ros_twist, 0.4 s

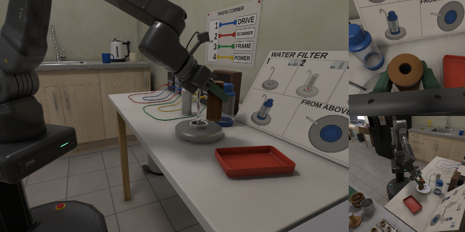R 692 133 912, 64 48 -60, 60 -80 0, 43. Camera 737 -453 1033, -28 91 -31, 95 30 1

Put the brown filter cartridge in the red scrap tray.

twist: {linear: {x: 0.150, y: -0.144, z: -0.030}, angular: {x: 0.01, y: -0.01, z: -0.02}}
gripper: {position: 0.031}
